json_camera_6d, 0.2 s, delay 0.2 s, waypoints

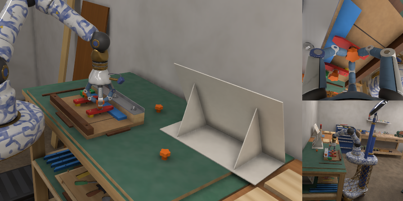R -206 12 1243, -7 92 40, -76 21 -62, 29, tips 0 -23 132, 20 11 132, -20 10 132. Base. Camera 593, 8 -92 -39
{"arm": {"position": [-0.206, 0.012, 1.243], "rotation": [0.651, 0.343, -0.677, -0.756, 0.211, -0.620], "gripper": 0.029, "thumb": [0.000, -0.023, 0.132], "index": [0.020, 0.011, 0.132], "middle": [-0.020, 0.010, 0.132]}, "base": [0.000, 0.000, 0.000]}

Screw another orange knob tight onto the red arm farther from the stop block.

{"arm": {"position": [-0.206, 0.013, 1.242], "rotation": [0.807, 0.283, -0.518, -0.586, 0.277, -0.762], "gripper": 0.040, "thumb": [0.000, -0.030, 0.132], "index": [0.026, 0.014, 0.132], "middle": [-0.026, 0.014, 0.132]}, "base": [0.000, 0.000, 0.000]}
